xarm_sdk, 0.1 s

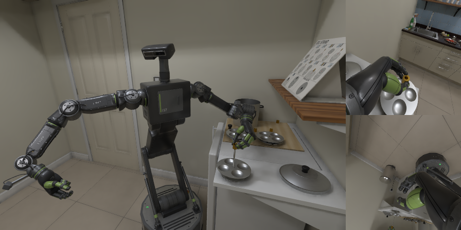R 300 -591 913, 64 77 -3, -12 6 -99, 17, tips 15 31 124, 24 62 125, 6 63 126, -10 40 66, -22 39 59. L 480 167 1021, -3 -73 -68, -100 6 -2, 14, tips 15 -32 124, 23 -62 125, 6 -61 125, -11 -43 56, -22 -42 51. Base. Camera 1035 -405 1450, -86 38 -34, 42 91 -4
right.set_servo_cartesian([300.2, -591.4, 913.0, -92.0, 7.4, -40.2])
right.set_gripper_position(148)
right.move_thumb(14.9, 30.9, 124.5)
right.move_index(24.1, 62.4, 125.5)
right.move_middle(6.2, 62.7, 125.5)
right.move_ring(-10.2, 40.2, 66.2)
right.move_little(-21.6, 39.1, 59.4)
left.set_servo_cartesian([480.3, 167.2, 1021.2, -178.1, -47.0, -94.6])
left.set_gripper_position(127)
left.move_thumb(15.3, -32.2, 123.7)
left.move_index(23.5, -62.4, 125.2)
left.move_middle(5.7, -60.7, 124.9)
left.move_ring(-10.5, -43.3, 55.8)
left.move_little(-22.0, -41.6, 50.9)
base.move(0.0, 0.0, 0.0)

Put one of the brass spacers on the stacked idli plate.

right.set_servo_cartesian([300.3, -591.5, 912.9, -92.0, 7.4, -40.2])
right.set_gripper_position(150)
right.move_thumb(15.0, 31.0, 124.0)
right.move_index(23.6, 62.8, 125.5)
right.move_middle(6.2, 62.6, 125.6)
right.move_little(-21.1, 39.2, 59.0)
left.set_servo_cartesian([480.0, 166.9, 1016.4, -178.1, -46.9, -94.6])
left.set_gripper_position(0)
left.move_thumb(16.3, -49.2, 117.7)
left.move_index(21.5, -51.4, 121.2)
left.move_middle(6.0, -52.9, 121.0)
left.move_ring(-10.7, -43.6, 55.5)
left.move_little(-21.3, -40.8, 51.7)
base.move(0.0, -0.1, 0.0)
